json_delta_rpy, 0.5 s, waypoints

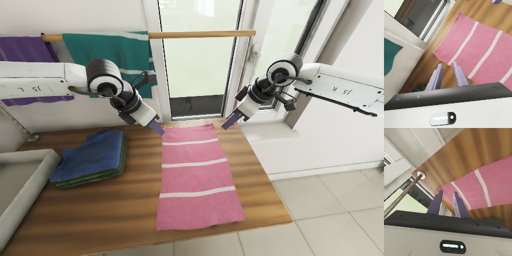R 580 -137 111, 34 30 -89, -82 56 -12, 34. L 545 126 110, 39 -21 -90, -66 -74 -12, 34. Base. Head 0 42. Camera 154 0 466, 74 0 -67, 0 -100 0

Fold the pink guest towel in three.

{"right": {"position": {"x": -167.9, "y": 9.0, "z": -4.0}, "rotation": {"roll": -14.5, "pitch": 9.7, "yaw": 27.4}}, "left": {"position": {"x": -160.5, "y": -29.9, "z": -4.1}, "rotation": {"roll": 11.6, "pitch": 12.7, "yaw": -27.6}}, "base": {"forward": 0.0, "left": 0.1, "turn_left": 0.0}, "head": {"pan": -0.1, "tilt": 0.0}}
